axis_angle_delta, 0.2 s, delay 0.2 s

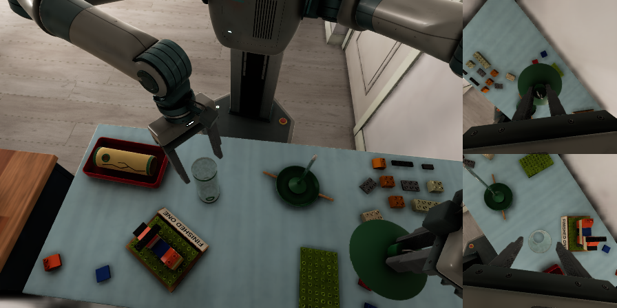R 623 -1 181, 13 19 -97, 83 -55 0, 88. L 735 395 276, 0 0 -100, 91 -42 0, 31. Camera 868 135 725, -47 -12 -87, -26 97 1

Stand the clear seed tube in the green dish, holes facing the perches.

right position: 0.5 0.8 -4.8; rotation: 0.76 0.64 -0.11 0.5
left position: 0.0 0.0 0.1; gripper: 0.0
